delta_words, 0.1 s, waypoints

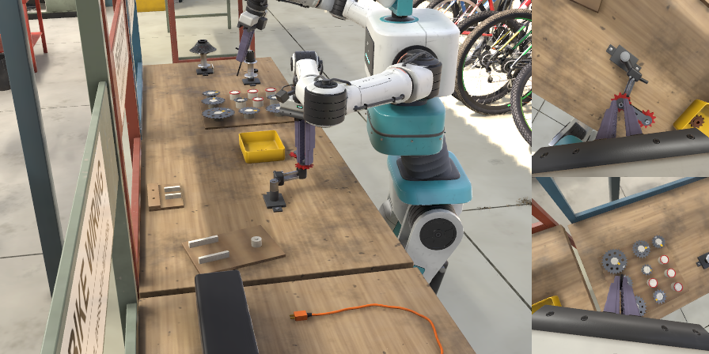R -98 585 2223, -31 94 14, 38 -2 92, 4. L 87 706 1626, 0 100 0, -80 0 60, 15. Base. Camera 799, -1 42 91, 100 2 0

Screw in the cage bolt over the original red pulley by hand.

R up 1 close 4 L right 0 tipaway 0 close 15 B500500500
